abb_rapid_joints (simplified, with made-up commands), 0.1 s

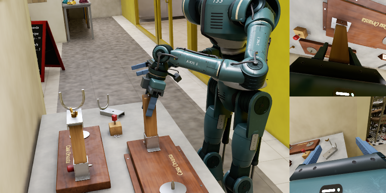R joints -38 11 -2 132 -50 -19 -120, 379 -273 998, 98 -13 -13, -13 -99 -2, 110. L joints 47 44 -49 103 52 -87 34, 520 233 998, 32 -6 -95, 16 99 -1, 60. Torso joints 508. Base. Camera 924 1339 1477, -32 -88 -34, -93 36 -6
T_ROB_R: MoveAbsJ [-38.2,11.1,-1.7,131.5,-50.3,-19.0,-120.3], v10, fine, tool0;
T_ROB_R: g_MoveTo 110.0;
T_ROB_L: MoveAbsJ [47.1,44.5,-48.5,102.5,52.2,-87.4,33.8], v10, fine, tool0;
T_ROB_L: g_MoveTo 59.8;
Set_torso [507.7];
Set_base [0.0,0.0,0.0];

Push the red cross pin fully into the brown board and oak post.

Set_base [-0.1,-0.1,0.0];
